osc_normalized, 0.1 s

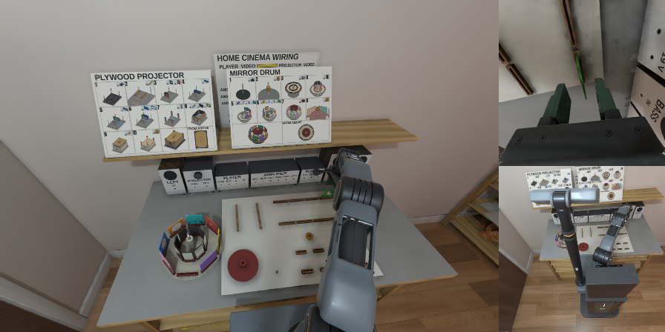R 620 -301 94, 10 -1 -99, 99 0 10, 39. Base. Head -6 39. Camera 25 158 740, 77 -8 -63, -10 -100 0

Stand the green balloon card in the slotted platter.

[-0.001, -0.002, -0.004, 0.004, 0.004, 0.008, 0.17, 0.000, 0.000, 0.000, 0.000, 0.000]
